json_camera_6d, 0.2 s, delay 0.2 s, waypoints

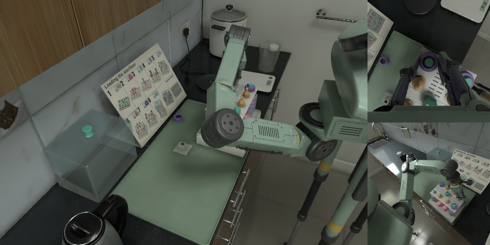R 190 -182 1197, 1 45 89, 100 -3 0, 42. Base. Camera 1701, -2 -77 -64
{"arm": {"position": [0.190, -0.182, 1.197], "rotation": [-0.028, -0.893, 0.448, 1.000, -0.031, 0.000], "gripper": 0.042}, "base": [0.000, 0.000, 0.000]}

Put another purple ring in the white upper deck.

{"arm": {"position": [0.190, -0.180, 1.199], "rotation": [-0.013, -0.895, 0.445, 1.000, -0.017, -0.005], "gripper": 0.030}, "base": [0.000, 0.000, 0.000]}
